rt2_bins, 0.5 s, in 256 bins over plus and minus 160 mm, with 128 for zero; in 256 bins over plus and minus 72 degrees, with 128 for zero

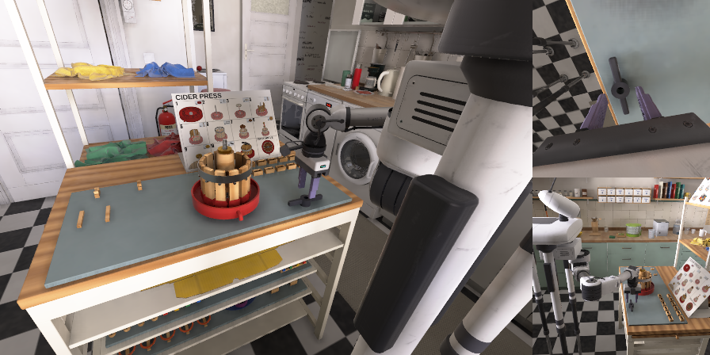R 582 -49 67, 0 0 -100, 100 1 0, 50. Base. Camera 31 349 477, 79 -37 -49, -39 -92 5

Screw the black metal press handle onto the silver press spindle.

0 128 128 122 128 128 128 139 128 128 128
